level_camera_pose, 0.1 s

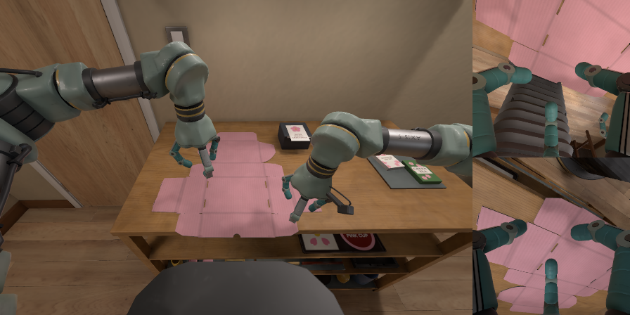R 166 441 284, -11 99 0, -99 -11 0, 58, tips 0 -42 144, 30 17 136, -30 17 136. L -90 346 349, 3 100 -1, 55 -1 84, 58, tips 0 42 144, 30 -17 136, -30 -17 136. Base. Head -1 42. Camera 530, 0 67 74, 100 0 0
R542610321489599500401489500058t500500500i500500500m500500500 L477587337503600499555499584058t500500500i500500500m500500500 B500500500 E500500

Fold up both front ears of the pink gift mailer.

R542613321489599500401489500050t500510490i499500500m501500500 L476591335504600499535499594050t500490490i499500499m500500499 E499500
